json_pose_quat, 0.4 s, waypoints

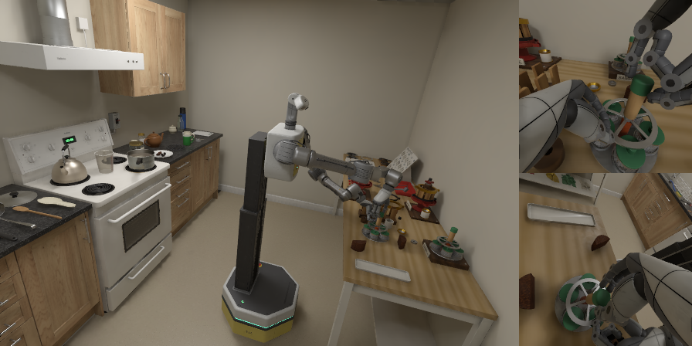R 658 56 997, 19 19 -96, -70 -66 -27, 34, tips 14 25 134, 26 76 135, 7 75 135, -10 43 71. L 643 104 905, 20 -62 -76, -95 -31 -1, 0, tips 19 -44 118, 20 -56 121, 7 -49 68, -11 -47 60. Base. Camera 287 -1555 1772, -22 90 -37, 96 28 9
{"right": {"position": [0.658, 0.056, 0.997], "rotation": [0.126, -0.910, 0.392, -0.051], "gripper": 0.034, "thumb": [0.014, 0.025, 0.134], "index": [0.026, 0.076, 0.135], "middle": [0.007, 0.075, 0.135], "ring": [-0.010, 0.043, 0.071]}, "left": {"position": [0.643, 0.104, 0.905], "rotation": [0.203, 0.756, -0.553, 0.284], "gripper": 0.000, "thumb": [0.019, -0.044, 0.118], "index": [0.020, -0.056, 0.121], "middle": [0.007, -0.049, 0.068], "ring": [-0.011, -0.047, 0.060]}, "base": [0.000, 0.000, 0.000]}

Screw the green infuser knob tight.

{"right": {"position": [0.658, 0.055, 0.995], "gripper": 0.028, "thumb": [0.014, 0.024, 0.134], "index": [0.026, 0.069, 0.135], "middle": [0.007, 0.067, 0.135]}, "left": {"position": [0.643, 0.106, 0.894], "rotation": [0.202, 0.758, -0.553, 0.280], "thumb": [0.018, -0.046, 0.119], "index": [0.021, -0.052, 0.120], "middle": [0.007, -0.048, 0.068], "ring": [-0.011, -0.046, 0.060]}}
